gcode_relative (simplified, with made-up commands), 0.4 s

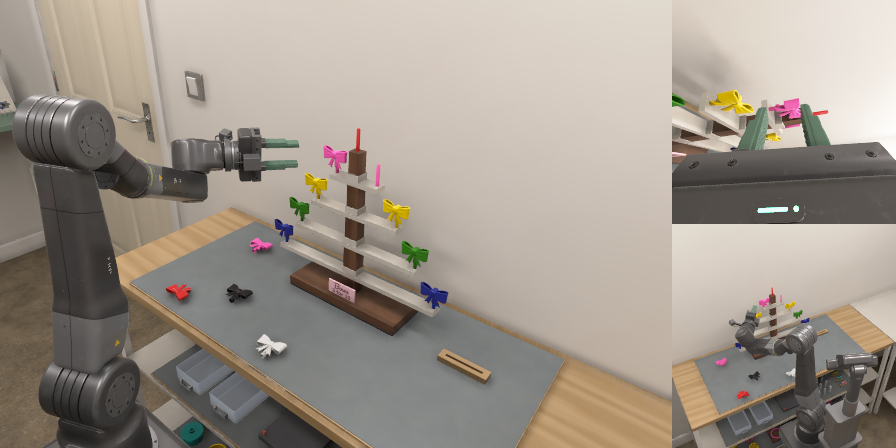R 607 37 376, 80 -60 -5, -3 -13 99, 39. Base. Camera -160 -703 773, 69 55 -48, 63 -78 2

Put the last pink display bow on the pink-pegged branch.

G91 G1 X13.7 Y48.1 Z-44.1 A23.0 B-0.8 C-23.1 S38.8
